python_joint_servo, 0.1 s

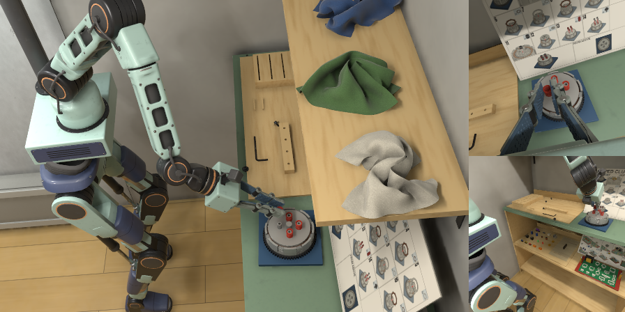R joints 29 39 -26 115 -69 -49 -136, 529 -359 985, 79 -7 -61, -9 -100 -1, 15. Torso joints 399. Base. Camera 476 -1106 2109, -2 63 -77, 99 -8 -9
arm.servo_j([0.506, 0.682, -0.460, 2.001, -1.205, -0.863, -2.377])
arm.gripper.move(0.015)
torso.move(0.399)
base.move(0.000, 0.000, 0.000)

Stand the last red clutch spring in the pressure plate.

arm.servo_j([0.522, 0.725, -0.457, 1.985, -1.137, -0.875, -2.419])
arm.gripper.move(0.009)
